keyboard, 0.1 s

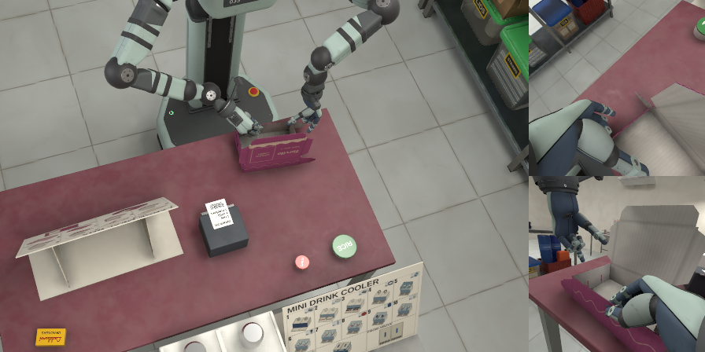R 179 1828 1064, 64 73 21, 44 -13 -89, 0, tips 13 36 104, 17 45 105, 3 42 104, -10 39 102. L 302 1770 1037, -55 72 -43, -74 -65 -14, 60, tips 13 10 103, 13 -89 104, 5 -37 62, -9 -34 55. Base. Camera 1876, 10 90 44, 99 -11 0

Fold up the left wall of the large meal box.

R> q1 L> d1 f2 w2 k2 e4 l1 x15 thumb 0 -3 0 index 0 4 0
